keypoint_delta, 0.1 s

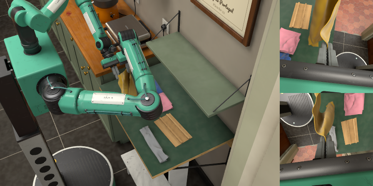R -110 1084 1200, -3 100 5, 90 1 44, 2. L -189 1239 1313, 37 64 -68, -88 0 -48, 2. Base. Camera 1504, -4 72 69, 100 5 0

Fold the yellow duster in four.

R498517491495501501503501505 L495482508483523516491523520 B500500500
